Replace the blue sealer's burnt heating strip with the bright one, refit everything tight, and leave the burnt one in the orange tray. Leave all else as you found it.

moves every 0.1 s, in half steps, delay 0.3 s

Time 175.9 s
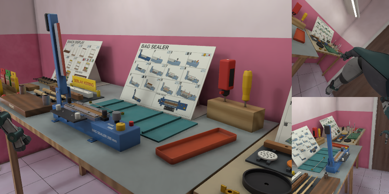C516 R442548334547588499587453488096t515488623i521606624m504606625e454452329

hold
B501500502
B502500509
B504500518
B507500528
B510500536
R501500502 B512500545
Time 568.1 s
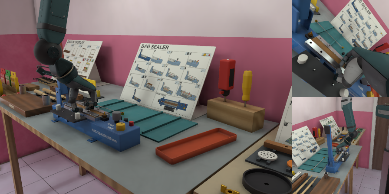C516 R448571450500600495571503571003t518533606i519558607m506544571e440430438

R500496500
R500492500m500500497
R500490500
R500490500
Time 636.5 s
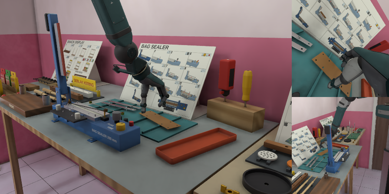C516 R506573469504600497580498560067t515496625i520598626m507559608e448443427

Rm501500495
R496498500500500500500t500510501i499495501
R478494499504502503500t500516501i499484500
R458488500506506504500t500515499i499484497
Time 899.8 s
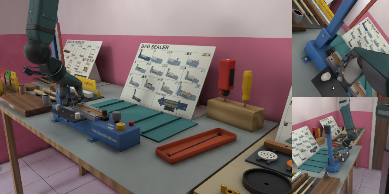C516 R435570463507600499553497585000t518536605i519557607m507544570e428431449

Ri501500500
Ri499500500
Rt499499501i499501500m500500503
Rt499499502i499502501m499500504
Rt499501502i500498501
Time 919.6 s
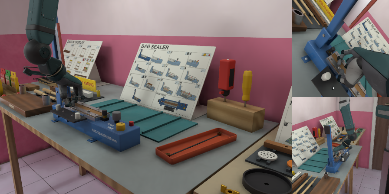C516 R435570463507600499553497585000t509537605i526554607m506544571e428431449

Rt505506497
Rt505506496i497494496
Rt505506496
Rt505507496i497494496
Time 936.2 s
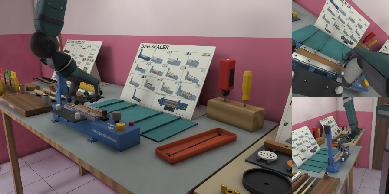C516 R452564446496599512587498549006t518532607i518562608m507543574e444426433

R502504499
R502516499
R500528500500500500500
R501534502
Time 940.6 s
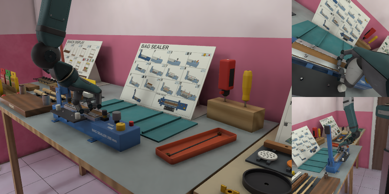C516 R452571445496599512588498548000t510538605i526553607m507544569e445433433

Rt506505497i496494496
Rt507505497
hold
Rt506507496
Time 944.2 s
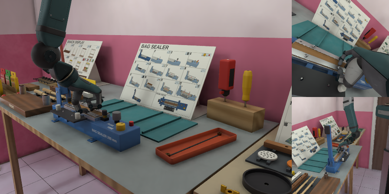C516 R452571445496599512588498548000t510535605i526557607m507544571e445433433

Rt506505499i496494497
hold
Rt506505497
Ri497494496
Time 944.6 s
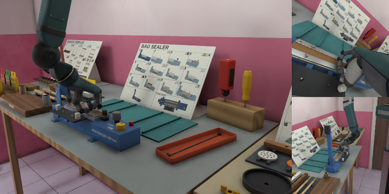C516 R452570446496599512588498548000t511538605i525553608m507544571e445433433

Rt505506496
Rt506506496i497494496
Ri497494496
Rt506506496
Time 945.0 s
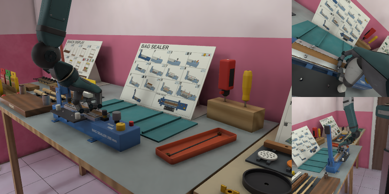C516 R453570446496599512588498548000t513537606i524553608m507544571e445433433

hold
Rt503499500i499502500
Rt502498499i499505500
Rt501497499
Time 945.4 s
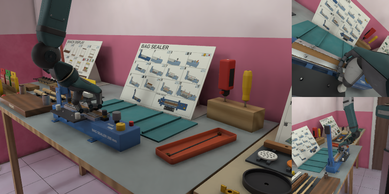C516 R452571446496599512588498548000t516537606i520554608m507544571e445433433

Rt498498500i502503500
Rt494499500i506500500
Rt491501500i508497500
Rt492502500
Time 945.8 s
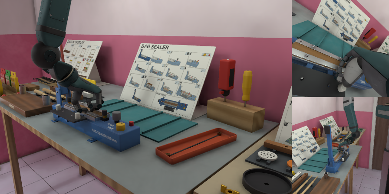C516 R452571445496599512588498548001t518535605i519558608m507544571e445433433

Rt497504500i502495499
Rt503506499i498493498
Rt506508498i495491497
Rt506506498
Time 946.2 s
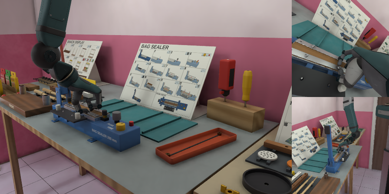C516 R452571445496599512588498548000t510535605i526556608m507544571e445433433

Rt506505498
hold
Rt506505497i497494496
hold
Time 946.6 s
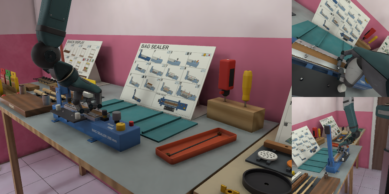C516 R452570446496599512588498548000t512538606i524552608m507544571e445433433

Rt506505497i496495496
Rt506505497
Rt506506496
Rt506506496
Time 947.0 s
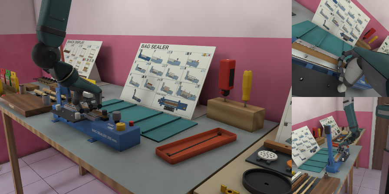C516 R452571446496599512588498548000t513538606i523553608m507544571e445433433

Rt504499500i500501500
Rt504498499i500504500
Rt503497499i499505500
Rt499498499i501503499
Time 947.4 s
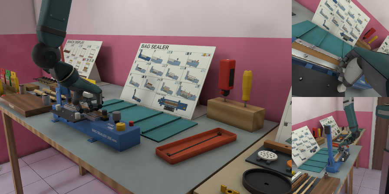C516 R453571445496599512588498548000t515537606i519554608m507544571e445433433

Rt495499500i505501500
Rt492500500i508498500
Rt491501500i507497500
Rt495502500i503496500
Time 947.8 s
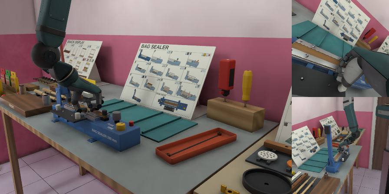C516 R452571446496599512588498548001t519534605i519558608m507544571e445433433

Rt501505500i499494499
Rt505508498i496492497
Rt506508498i495492497
Rt505505498i496494497
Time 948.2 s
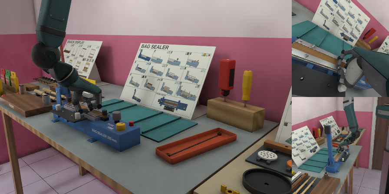C516 R452571446496599512588498548000t509535605i527556607m507544571e445433433

Rt505505498
Rt505506497i497494496
Rt506506497
Rt506506496
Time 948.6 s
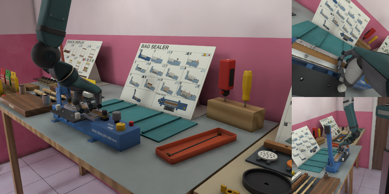C516 R452570446496599512588498548000t512537606i524553608m507544571e445433433

Ri498493496
Rt505507496
hold
Rt504507496
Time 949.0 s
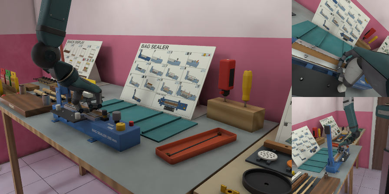C516 R452570446496599512588498548000t515536606i522554609m507544571e445433433

Rt502499499i499502499
Rt502497499i499505499
Rt500497499
Rt497498500i503503500
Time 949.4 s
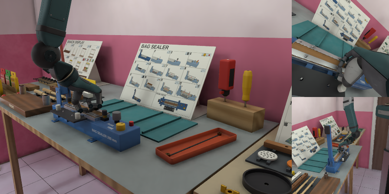C516 R452570445496599512588498548000t518536606i520554608m507544571e445433433

Rt492500500i506499500
Rt491502500i508497500
Ri505496500
Rt499504500i501495499
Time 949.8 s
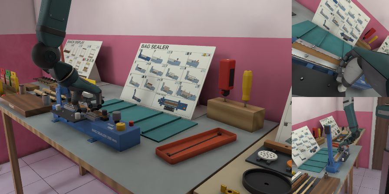C516 R452571445496599512588498548003t518533605i519559607m507544571e445433433

Rt503507499i496493498
Rt506509498i495491497
Rt506505499i496494498
Rt506505498
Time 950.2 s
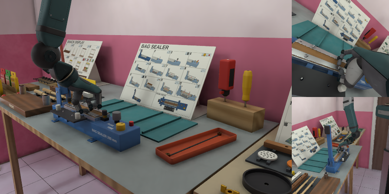C516 R452571445496599512588498548000t510536605i527555607m507544571e445433433

Ri496494496
Rt506506497
Rt506506496
Ri498494496
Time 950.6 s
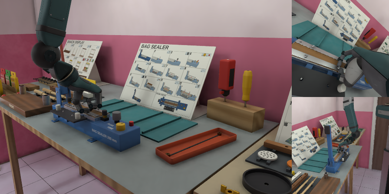C516 R452570446496599512588498548000t512537606i524553608m507544571e445433433

Rt505507496
Rt505507496
hold
Rt501499499i500501499
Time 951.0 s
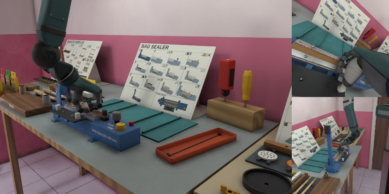C516 R452570446496599512588498548000t516536606i521554608m507544571e445433433

Rt501498499i500504499
hold
Rt498498500i502503500
Rt494499500i505501500
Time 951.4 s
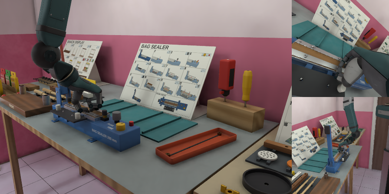C516 R452570445496599512588498548000t518536606i519555608m507544571e445433433

Rt491501500i508498500
Rt492502500i507497500
Rt496503500i503496500
Rt502506499i498493499
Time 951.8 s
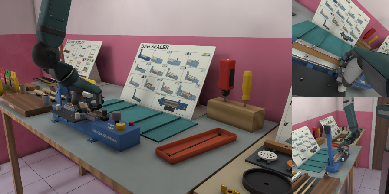C516 R452571445496599512588498548002t517534605i521558607m507544571e445433433

Rt505508498i495491497
Rt506506498
Ri496494497
Rt506505498
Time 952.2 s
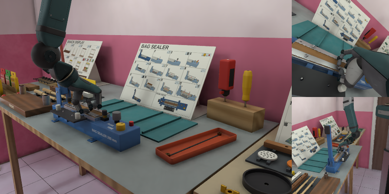C516 R452571445496599512588498548000t510537605i526554607m507544571e445433433

Ri496494496
Rt506506497i496494496
Rt506506497
Rt506506496
